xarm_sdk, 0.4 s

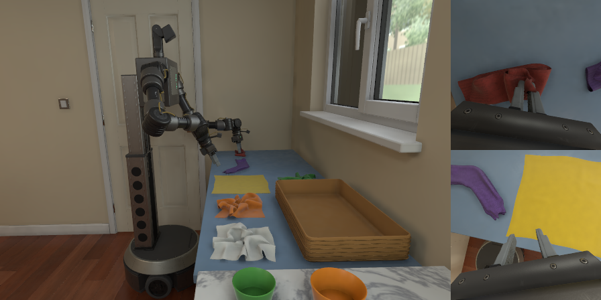R 388 -300 897, 40 16 -90, 39 -92 0, 42. L 551 246 832, 16 -12 -98, -35 -93 6, 9. Base. Camera 431 -1753 1299, 1 98 -22, 100 -1 -2
right.set_servo_cartesian([387.6, -300.2, 897.2, 179.7, -25.6, 22.8])
right.set_gripper_position(321)
left.set_servo_cartesian([550.8, 246.4, 832.0, 176.7, -11.1, -19.9])
left.set_gripper_position(70)
base.move(0.0, 0.0, 0.0)

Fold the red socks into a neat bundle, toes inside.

right.set_servo_cartesian([387.8, -300.1, 897.2, 179.7, -25.6, 22.8])
left.set_servo_cartesian([549.3, 244.6, 831.6, 176.7, -11.2, -19.9])
left.set_gripper_position(32)
